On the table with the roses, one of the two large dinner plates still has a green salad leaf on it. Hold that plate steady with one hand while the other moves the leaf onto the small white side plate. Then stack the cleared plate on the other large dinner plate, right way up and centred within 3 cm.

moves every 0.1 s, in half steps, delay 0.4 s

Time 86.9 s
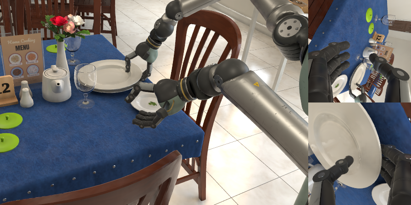C532 R493670573460592503591540493047t500474645i523540646m500539646r477539646e587568578 L500631446424559527444419520038t500528645i523473646m500473646r477473646e596606365

Ri500494500m500496500r500495501
Rm500495501r500495501
Ri500495500m500495501
Rm500495501
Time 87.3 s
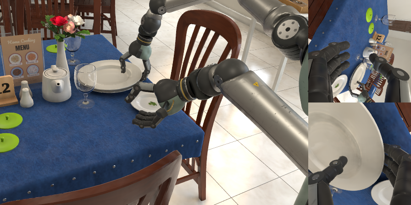C532 R493671574476597501597524492064t500466645i523543646m500547645r477545646e580573576 L500631446424559527444419521038t500528645i523473646m500473646r477473646e596606365

R506496499m500495501r500497500
R511496499500500496500m500496500
R519496497
R527498495500500496500m500497500r500500499
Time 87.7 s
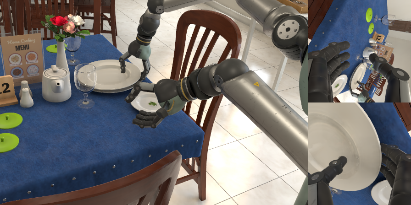C532 R493671573476597502597524492060t500465644i523539647m500543646r477541647e580573576 L501630446424559527444419520038t500528645i523473646m500473646r477473646e596606365

R532496497i500499500
R537494497500498500500i500501500m500499500
R534478496500498509500i500501500
R530456498501500515500t500497500i500503500m500503500r500502500
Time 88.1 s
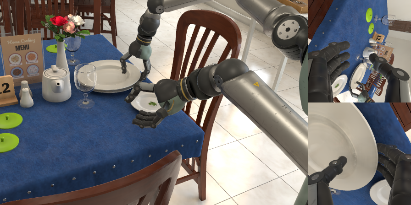C532 R496671573479598502597521492056t500465644i523537647m500539647r477539647e581572576 L500631446424559527444419520038t500528645i523473646m500473646r477473646e596606365

R532438497502500521500t500493500i500506500m500506500r500506500
R535428498503500528500t500490500i500509500m500509500r500509500e588460509
R537422497500500531500i500506500m500506500r500506500
R538418496501500533500i500503500m500503500r500502500
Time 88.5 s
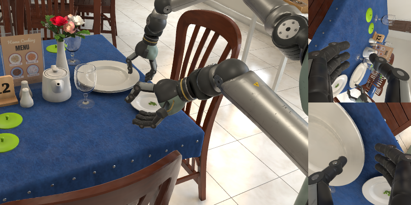C532 R502667573473596502596527492056t500465644i523538647m500538647r477539646e590565578 L500631446424559527444419521038t500528645i523473646m500473646r477473646e596606365

R535430498502500530500i500499500m500499500r500499500
R525450496502500521500r500498500
R514472497500500513500i500498500m500497500r500497500
R506488499
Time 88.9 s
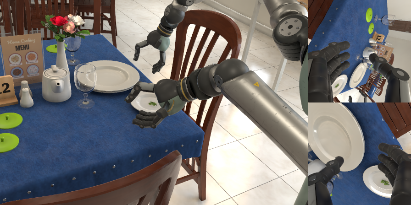C532 R508653572455589504589545493072t500457645i523545647m500546647r477546646e612555579 L501630446424559527444419520038t500528645i523473646m500473646r477473646e596606365

hold
hold
hold
hold
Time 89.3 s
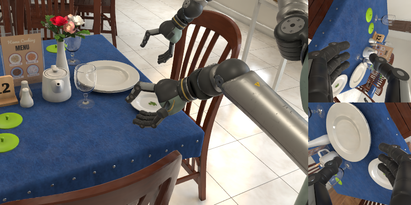C532 R512643571443582505582557493071t500455644i523544647m500544647r477544646e622554578 L501630446424559527444419520038t500528645i523473646m500473646r477473646e596606365

hold
hold
hold
hold
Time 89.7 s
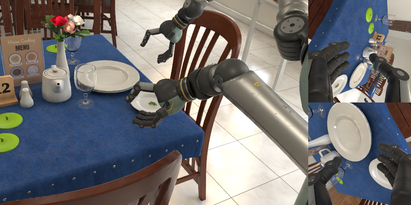C532 R512643572443582505582557493070t500455644i523544647m500543647r477544646e622554578 L501630446424559527444419520038t500528645i523473646m500473646r477473646e596606365

hold
hold
hold
hold
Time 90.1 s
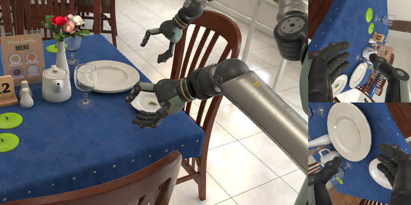C532 R512643572443582505582557493070t500455644i523544647m500543647r477544646e622554578 L501630446424559527444419520038t500528645i523473646m500473646r477473646e596606365

hold
hold
hold
hold
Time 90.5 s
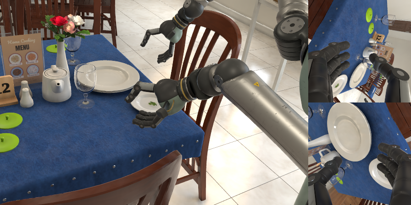C532 R512643572443582505582557493070t500455644i523544647m500543647r477544646e622554578 L501630446424559527444419520038t500528645i523473646m500473646r477473646e596606365

done
